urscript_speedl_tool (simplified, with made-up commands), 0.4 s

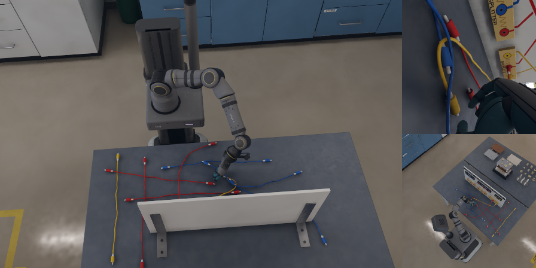R 13 1557 779, -47 86 20, -38 0 -92, 14, tips 14 21 91, 14 58 92, 5 37 62. Base. Camera 1574, -3 84 54, 100 3 0

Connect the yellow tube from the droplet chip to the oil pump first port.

speedl(in_tool([0.020, -0.011, 0.010, 0.00, 0.00, 0.00]), a=5)
rq_move(187)
set_thumb([-0.003, -0.011, -0.003])
set_index([-0.002, 0.011, -0.003])
set_middle([0.000, 0.000, 0.000])
set_base([0.000, 0.000, 0.000])
